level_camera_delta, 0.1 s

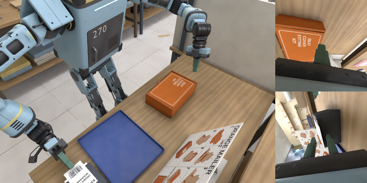R -259 723 277, 75 22 -62, -17 98 14, 30. L 316 637 769, -2 92 -39, 75 -24 -61, 0. Base. Camera 1582, 0 73 69, 100 0 0

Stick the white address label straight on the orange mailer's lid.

R503501498 L500500500500500500501
